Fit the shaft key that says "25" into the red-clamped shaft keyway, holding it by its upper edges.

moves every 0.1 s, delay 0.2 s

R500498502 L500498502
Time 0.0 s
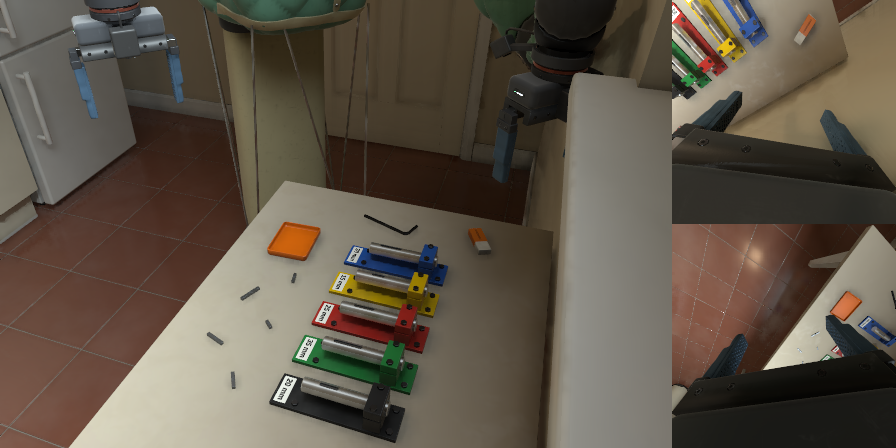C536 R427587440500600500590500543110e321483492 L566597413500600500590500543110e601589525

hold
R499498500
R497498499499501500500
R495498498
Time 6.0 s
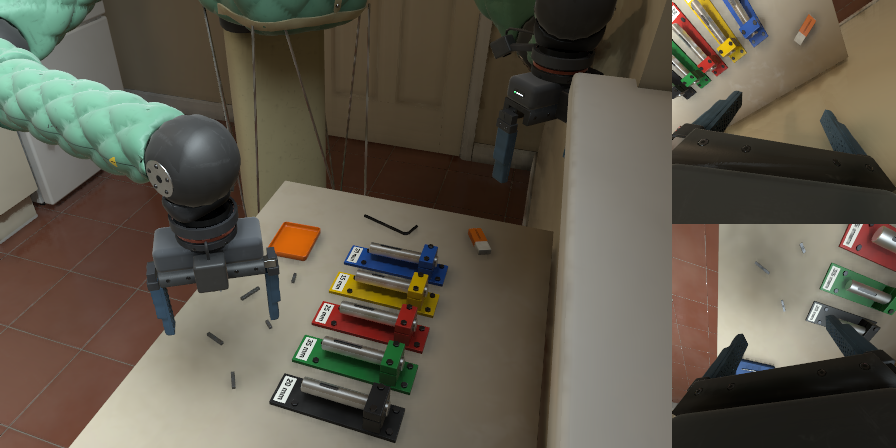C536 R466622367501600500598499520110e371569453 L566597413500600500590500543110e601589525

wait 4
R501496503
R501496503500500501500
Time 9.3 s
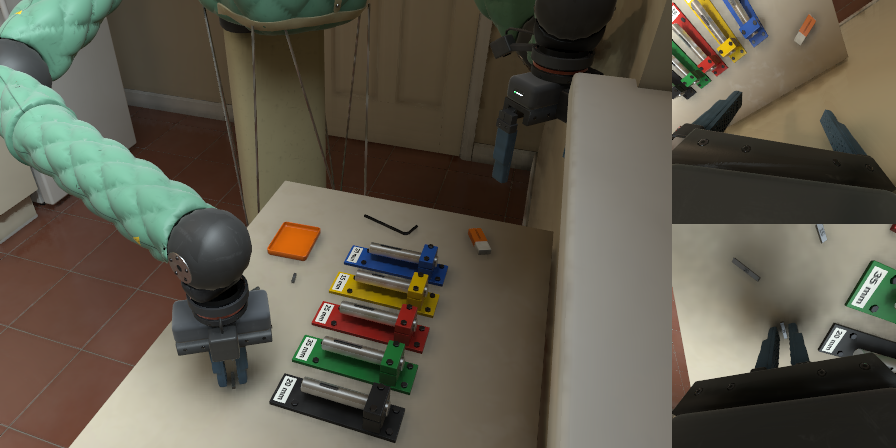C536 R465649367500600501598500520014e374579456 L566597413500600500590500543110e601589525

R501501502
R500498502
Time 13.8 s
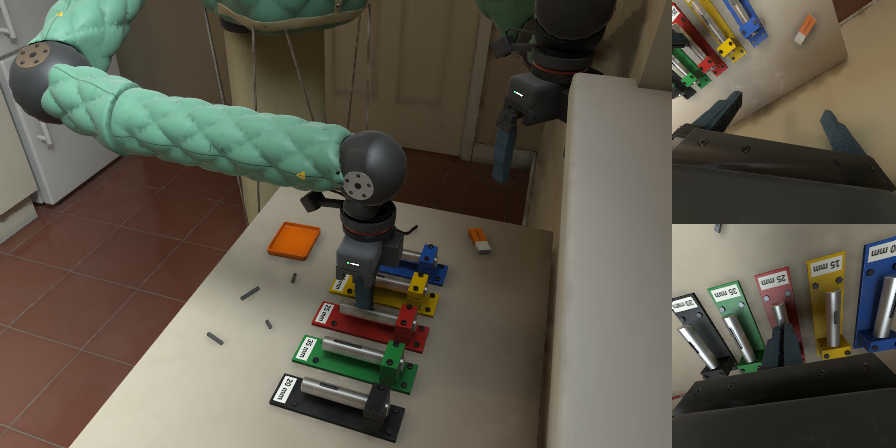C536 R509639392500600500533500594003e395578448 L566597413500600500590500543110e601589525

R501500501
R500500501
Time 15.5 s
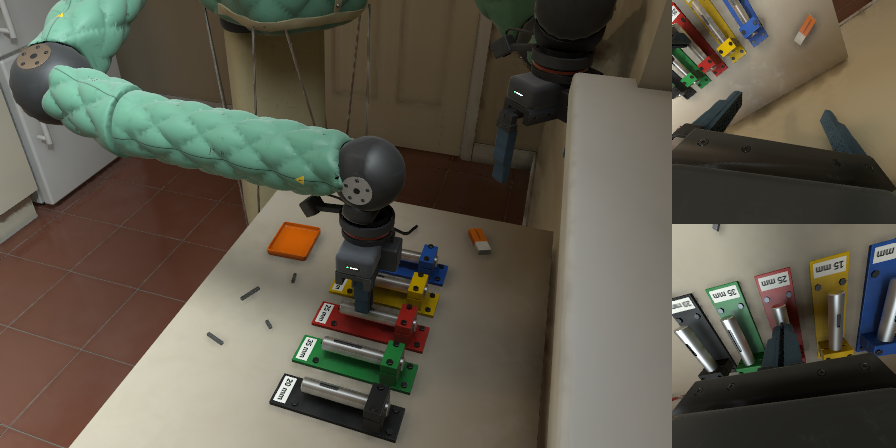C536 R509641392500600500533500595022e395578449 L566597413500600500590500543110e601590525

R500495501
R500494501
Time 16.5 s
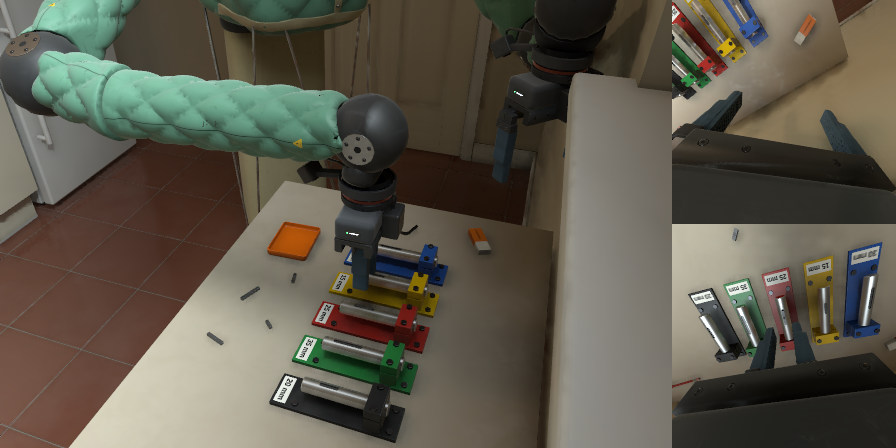C536 R509623392500600500533500594023e394572446 L566597413500600500590500543110e601590525

R500478501e508491495
R501485501
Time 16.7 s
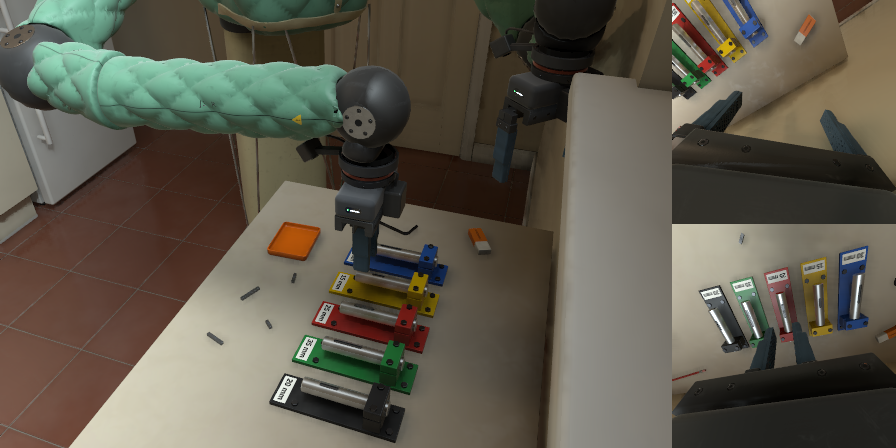C536 R509618393500600500533500595023e394571446 L566596413500600500590500543110e601590525

R501492502
R500496502
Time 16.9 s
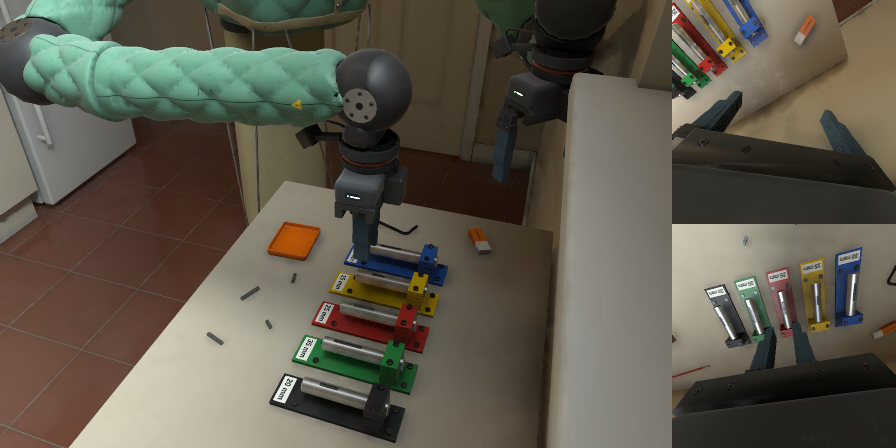C536 R509614392500600500533500594023e393569445 L566597413500600500590500543110e601590525

hold
R500498501
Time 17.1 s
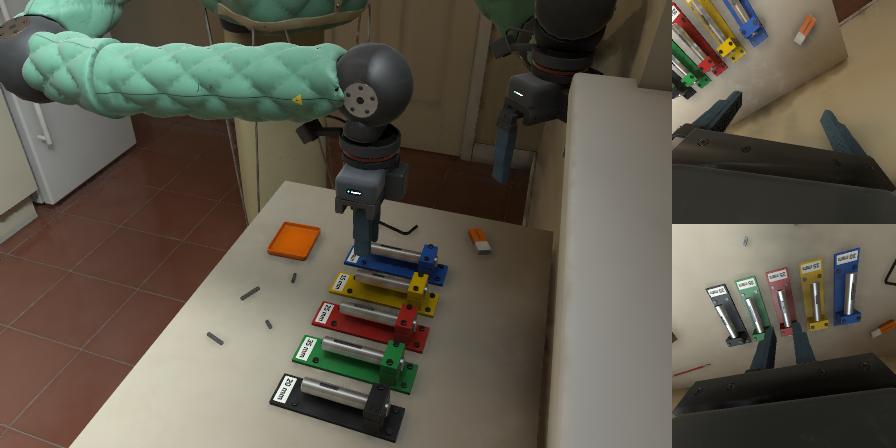C536 R509613392500600500533500594023e393568445 L566597413500600500590500543110e601589525

hold
hold
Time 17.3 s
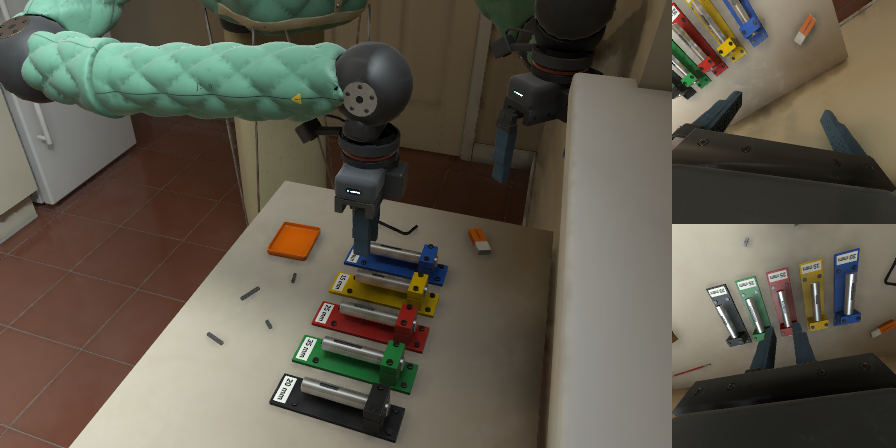C536 R509613392500600500533500594023e393568445 L566597413500600500590500543110e601589525

hold
hold
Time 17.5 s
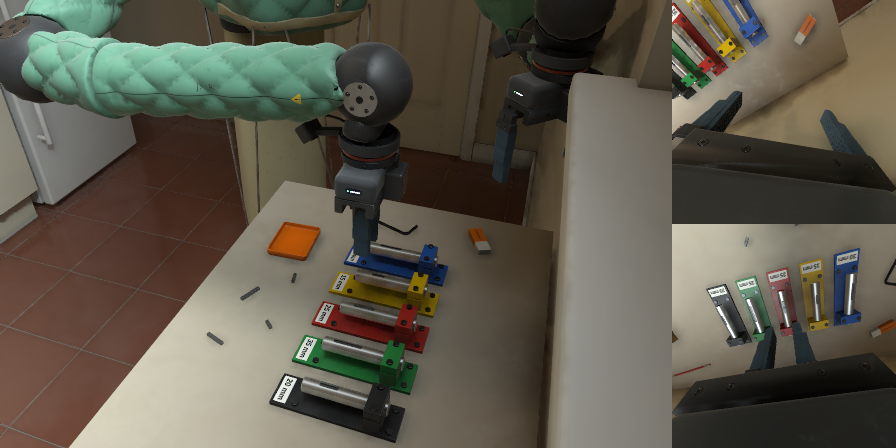C536 R509613392500600500533500594023e393568445 L566597413500600500590500543110e601589525

hold
hold
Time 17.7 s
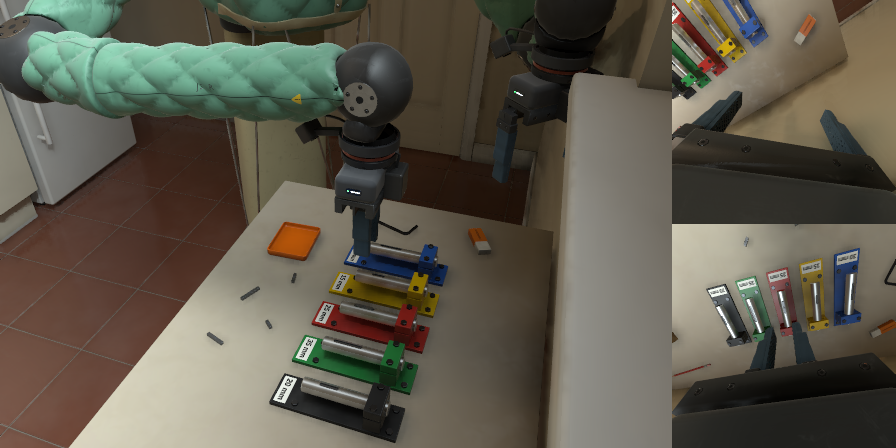C536 R509613392500600500533500594023e393568445 L566597413500600500590500543110e601589525

hold
hold
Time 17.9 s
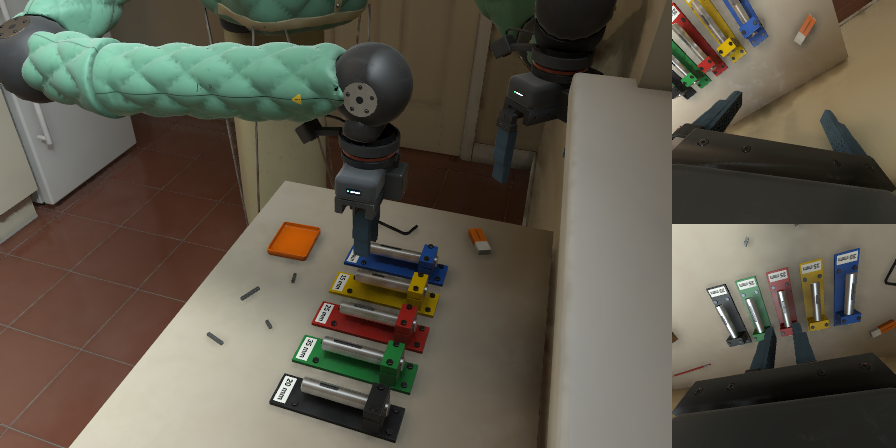C536 R509613392500600500533500594023e393568445 L566597413500600500590500543110e601589525

done
